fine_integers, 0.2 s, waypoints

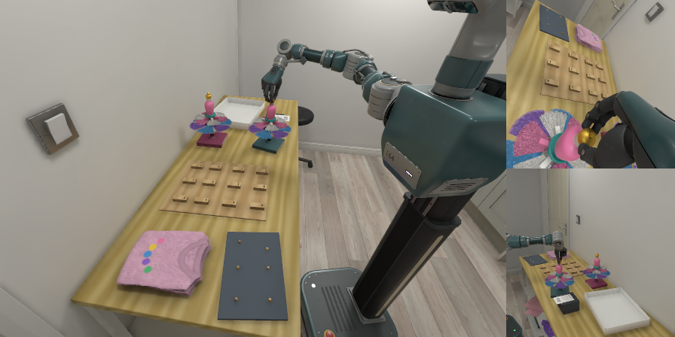R 311 -606 253, 3 0 -100, 66 75 2, 19, tips 15 31 123, 24 64 125, 6 65 124, -10 40 61, -21 40 55. Base. Camera 526 435 634, -10 -79 -60, -99 11 2
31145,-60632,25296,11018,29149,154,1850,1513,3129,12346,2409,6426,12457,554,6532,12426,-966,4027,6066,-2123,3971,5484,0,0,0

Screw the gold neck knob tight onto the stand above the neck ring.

31095,-60624,24821,12446,28689,70,439,2015,6826,10447,2098,4606,11807,542,4700,11675,-968,4082,5804,-2111,4066,5355,-6,1,5
